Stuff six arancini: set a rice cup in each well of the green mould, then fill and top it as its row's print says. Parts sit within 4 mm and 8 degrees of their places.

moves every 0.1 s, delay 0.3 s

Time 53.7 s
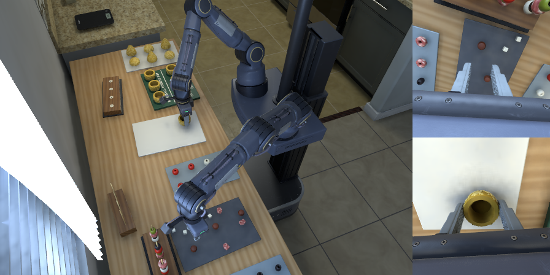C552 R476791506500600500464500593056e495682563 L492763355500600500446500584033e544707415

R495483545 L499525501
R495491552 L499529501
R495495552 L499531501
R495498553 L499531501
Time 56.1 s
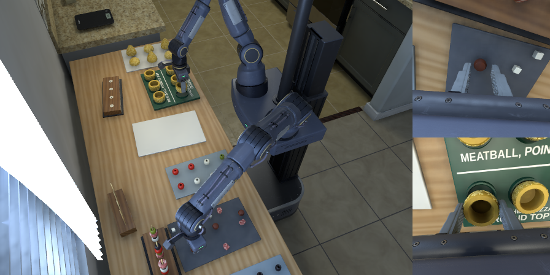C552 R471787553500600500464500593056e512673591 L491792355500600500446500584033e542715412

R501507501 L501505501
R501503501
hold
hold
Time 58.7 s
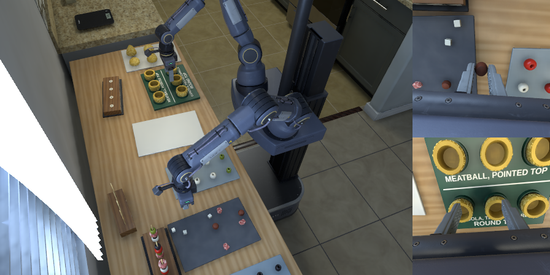C552 R453773564500600499464501593067e513674595 L481779395500600499474501597021e545688431

R469487520 L488496554501510500500
R469487519 L488496554501510500500
R469488520 L488497555500510500500
R470489519 L488497553500510500500
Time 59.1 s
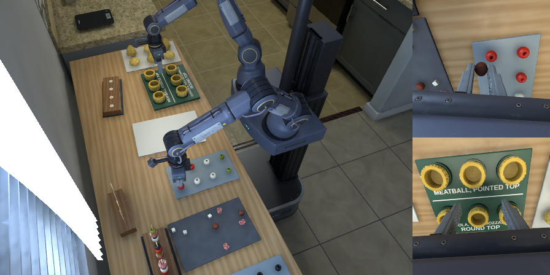C552 R440767572500600499464501593067e507678596 L475777418500600500489500599021e543683439

R470489519 L487498554500510500500
R471491518 L487498553501510500500
R475493516 L488499554501510500500
R480496513 L488499553500510500500
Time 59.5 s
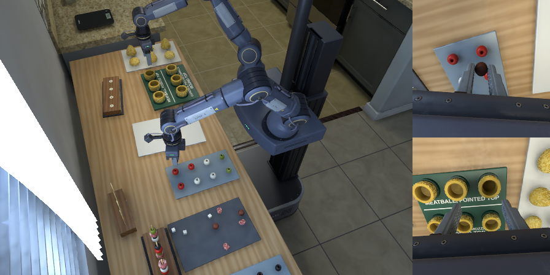C552 R426762580500600499464501593067e499684596 L470775441500600500504500600021e539682448

R487499509501501501500 L488499553500510500500
R493501505 L488499553500510501500
R498500501 L488500553501510501500
L488500553501510500500
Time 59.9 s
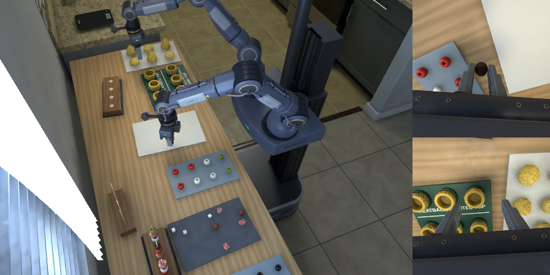C552 R416760587500600499464501593067e493690595 L464775464500600500518500598021e534683457

R501499499 L488501554500510500500
L488501553500510500500
L488501553500511500500
L488502553501511501500
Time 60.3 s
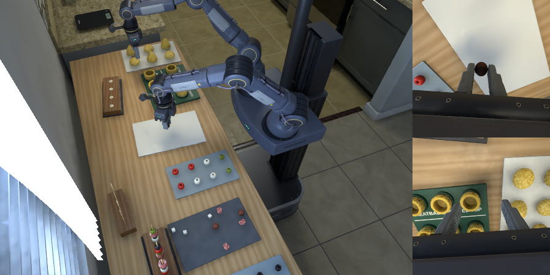C552 R414761588500600500465500594067e492691595 L458775487500600500533500594021e527687468

L488503553501510501500
L488503553500510500500
L489504549500510500500
L490504544500509501500
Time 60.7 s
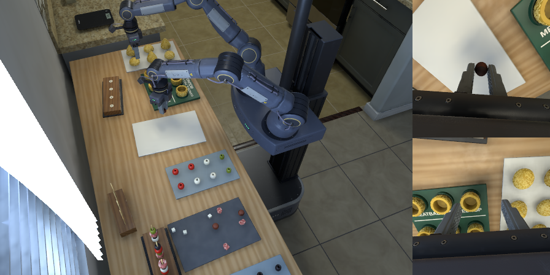C552 R414761588500600500465500594067e492691595 L453777510500600500547500588021e521695481

L493504530500506501500
L497505519
L499503508
hold
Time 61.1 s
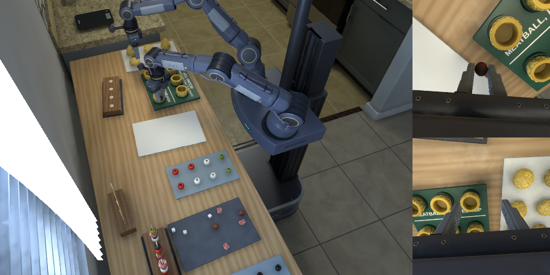C552 R414761588500600500465500594067e492691595 L448778530500600500559500581021e516707495

hold
hold
hold
hold
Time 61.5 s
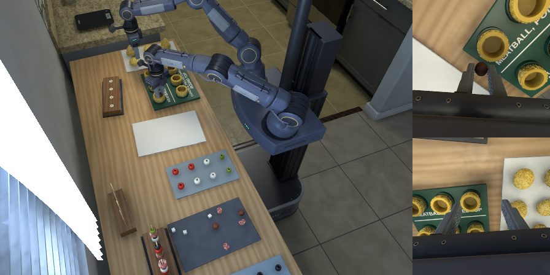C552 R414761588500600500465500594067e492691595 L447780534500600500559500580021e516710497

R502498499 L502499497
hold
hold
L502500499
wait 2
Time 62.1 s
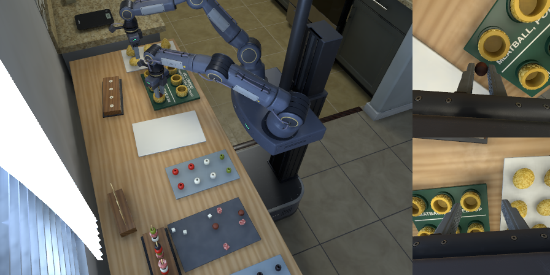C552 R414761588500600500465500594067e492691595 L447780533500600500559500580021e516709496

B500494500
B500483500
B500469500
B500456500
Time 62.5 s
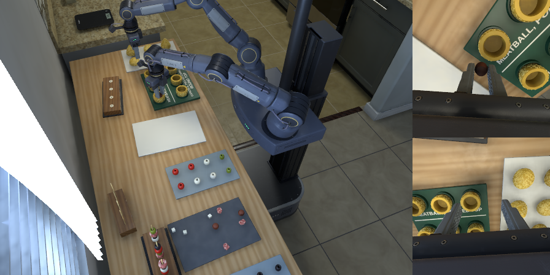C552 R414760588500600500465500594067e492691595 L447780533500600500559500580021e515709497

B501446501
B501441501
B501438500
B500440500
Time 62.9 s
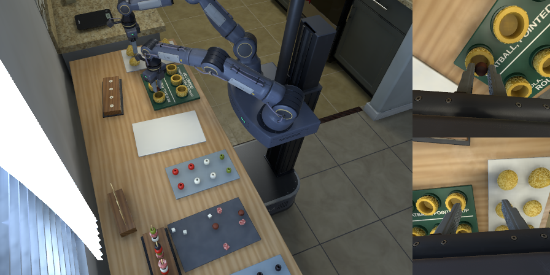C552 R408761604500600500465500594067e486691611 L440780549500600500559500580021e509709513

B500445500
B500453501
B501464501
B500478500
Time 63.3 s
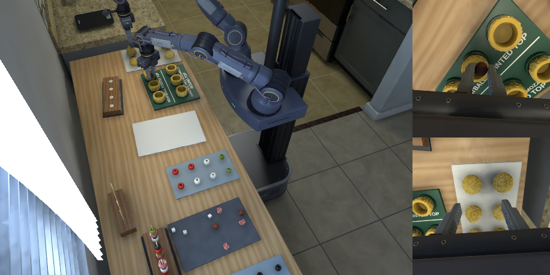C552 R398761627500600500465500594067e476691634 L431780573500600500559500581021e500709536

hold
hold
hold
hold
